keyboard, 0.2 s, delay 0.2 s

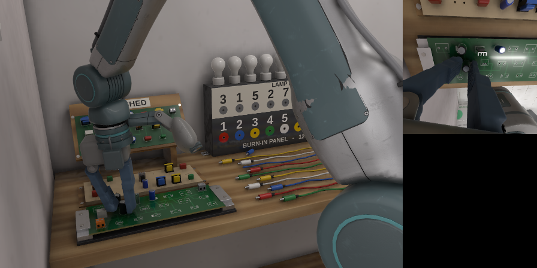R -160 361 654, 7 100 5, 100 -7 6, 18. Base. Camera 398, -1 32 95, 100 3 0

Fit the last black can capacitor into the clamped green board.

> r3
